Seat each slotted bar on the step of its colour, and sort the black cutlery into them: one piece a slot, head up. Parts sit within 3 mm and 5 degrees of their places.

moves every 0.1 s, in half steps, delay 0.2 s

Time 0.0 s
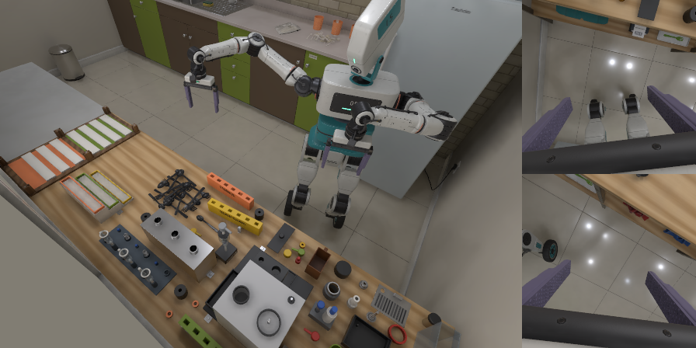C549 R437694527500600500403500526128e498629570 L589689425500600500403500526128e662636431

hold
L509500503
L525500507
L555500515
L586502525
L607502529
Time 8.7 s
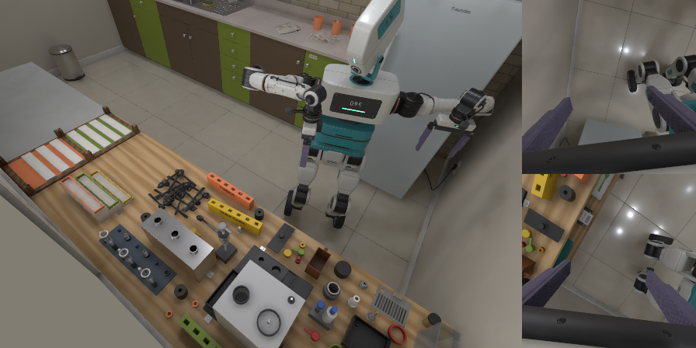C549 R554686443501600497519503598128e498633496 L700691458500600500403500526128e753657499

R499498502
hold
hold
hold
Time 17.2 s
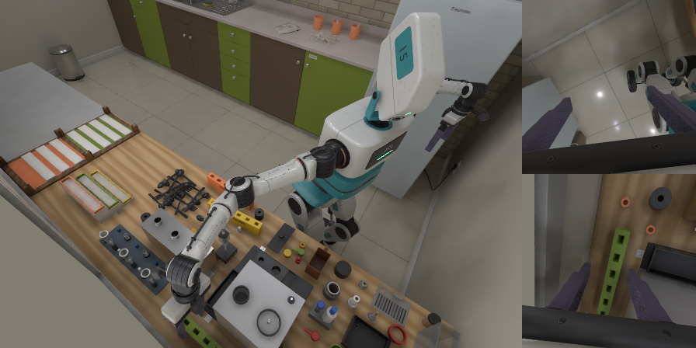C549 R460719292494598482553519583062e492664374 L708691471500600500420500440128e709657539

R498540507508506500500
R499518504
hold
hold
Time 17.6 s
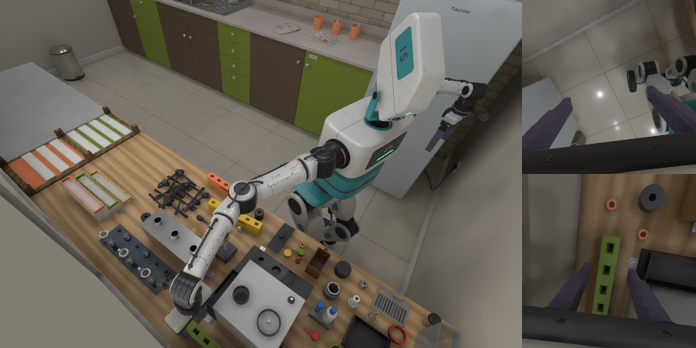C549 R459732295493599491557511581062e494664369 L708691471500600500420500440128e709657539

hold
R498512494501500498500
R497524490
R497538490500500500500
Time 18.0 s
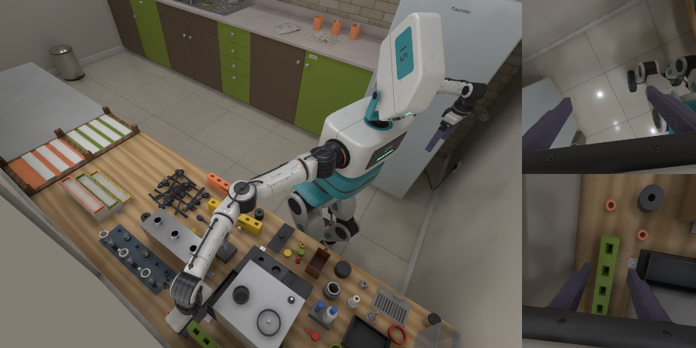C549 R459732295494599491557511581062e494664370 L708691471500600500420500440128e709657539

R497546497
R498540501
R500530500
R500516500
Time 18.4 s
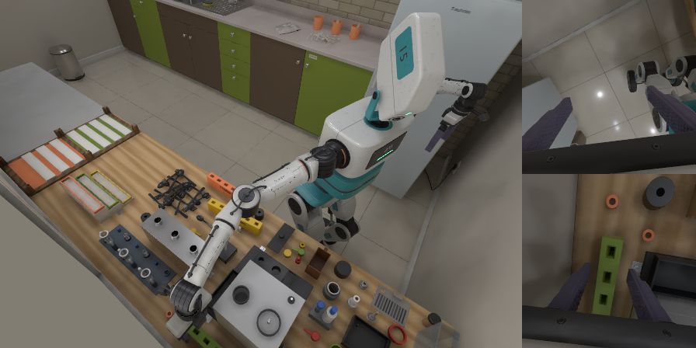C549 R459741293494599492557510581062e497664366 L708691471500600500420500440128e709657539

hold
hold
R500498500500502500460
R500500500500502500460
R500500500500500500460
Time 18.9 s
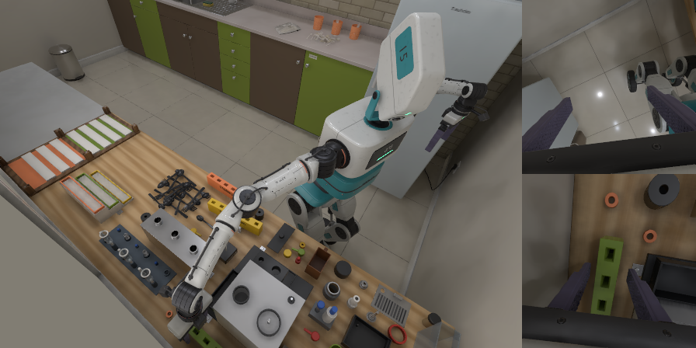C549 R459744293494599491557510581062e497664365 L708691471500600500420500440128e709657539

hold
R500500500500500500460
R500500500500500500490
R500498500500500500490
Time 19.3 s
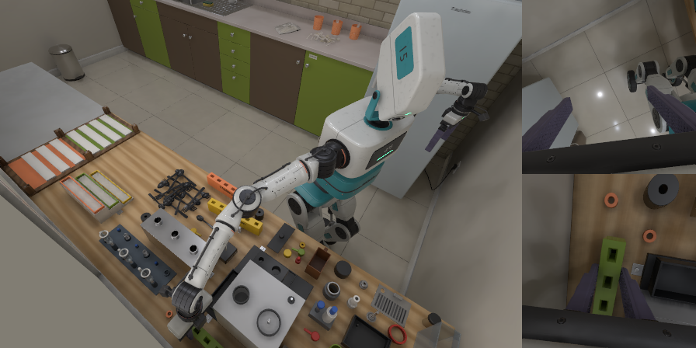C549 R459743293494599491558510581035e497664365 L708691471500600500420500440128e709657539

R499484498500500500490
R500464500
R495438506496498499500
R486416510491496497500
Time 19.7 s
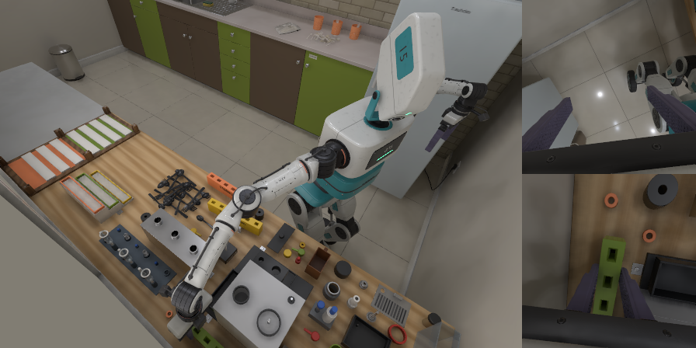C549 R459742293494599492558510581034e497664365 L708691471500600500420500440128e709657539

R480400516486498496500
R478396519484498496500
R483392520485496498500e486502529
R489392518487494498500e492498517
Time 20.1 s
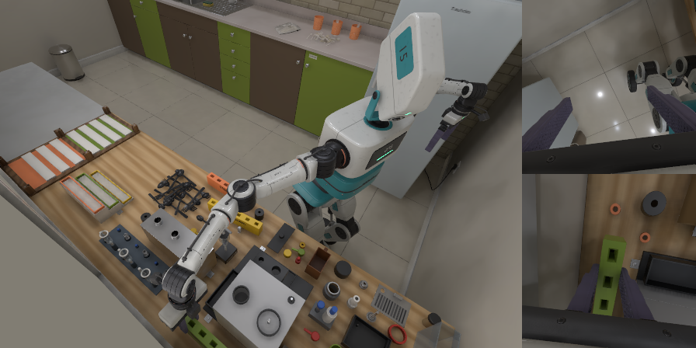C549 R456725295496599485557514581034e493663372 L708691471500600500420500440128e709657539

R494392514487494500500
R498392513488494501500
R501394512488494501500
R505402509488494503500
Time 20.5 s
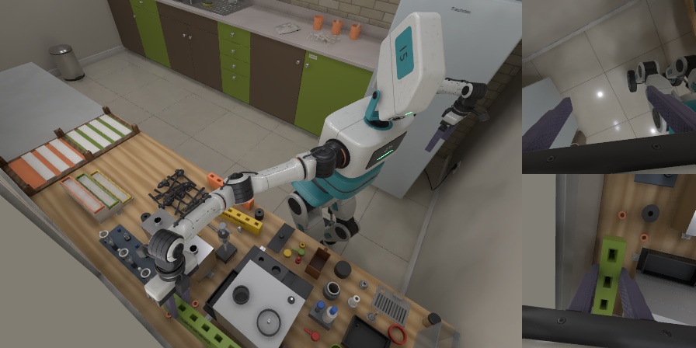C549 R453701299498597475554522581033e490662377 L708691471500600500420500440128e709657539

R506426507492496502500
R505454503496496501500
R502480501498498501500
R502494499
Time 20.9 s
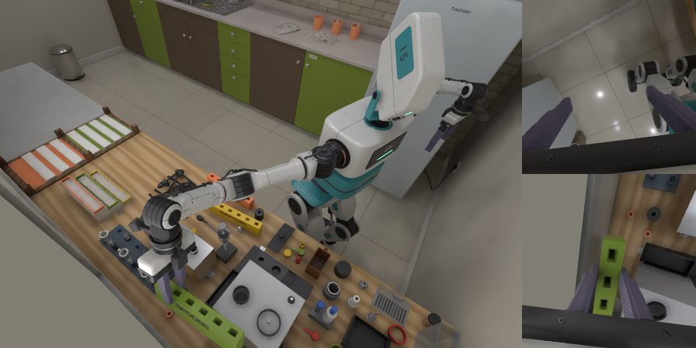C549 R454680302498594467550530581033e491658376 L708691471500600500420500440128e709657539

hold
hold
hold
B496500503
B489500507
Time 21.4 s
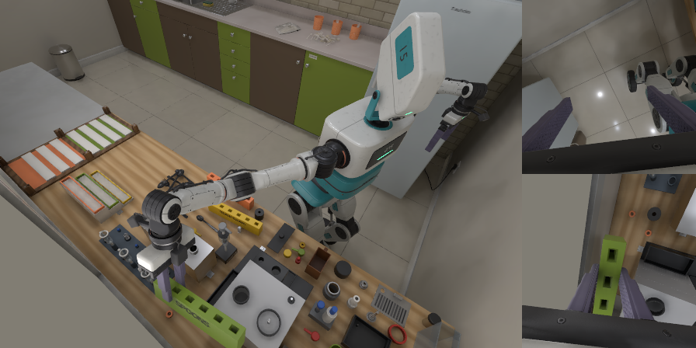C549 R454678302497594466549531581033e491657375 L708691471500600500420500440128e709657539

B480500513
R497498503498500499500 B473499519
R499498502 B466499524
R502498499 B459499528
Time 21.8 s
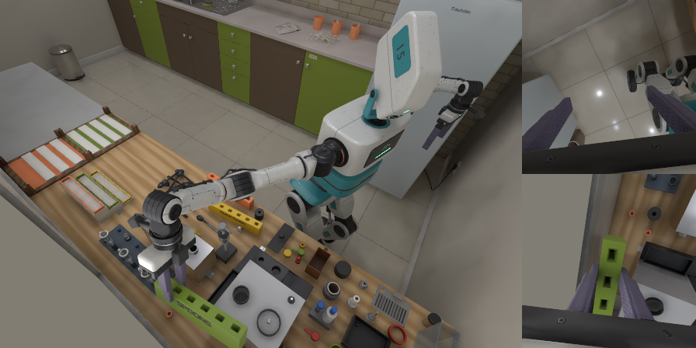C549 R455678302498594466548530582033e490657376 L705691477500600500422500438128e705657545

R502498499 L499500502 B452499532
B447498537
B442498540
R500500500 B438498543
